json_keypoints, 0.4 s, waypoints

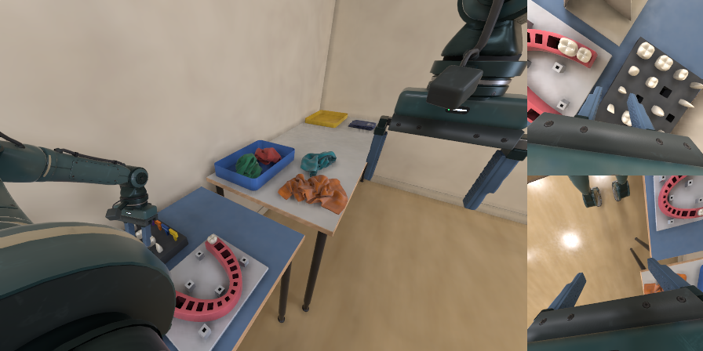R 417 6 493, 0 0 -100, 0 100 0, 110. L 211 603 159, -28 -11 -95, -36 93 0, 46. Base. Camera 103 52 646, 70 49 -52, 58 -82 0
{"right": {"points": [416.7, 5.7, 613.3, 416.7, -59.2, 493.2, 416.7, 70.8, 493.3]}, "left": {"points": [244.0, 616.5, 273.2, 198.8, 633.8, 158.5, 222.7, 572.5, 158.8]}, "base": [0.0, 0.0, 0.000]}

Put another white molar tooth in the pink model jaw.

{"right": {"points": [416.6, 5.8, 613.3, 416.6, -59.2, 493.3, 416.7, 70.8, 493.3]}, "left": {"points": [187.0, 655.9, 260.9, 142.8, 655.6, 144.6, 191.0, 610.7, 145.1]}, "base": [0.1, -0.1, 0.000]}
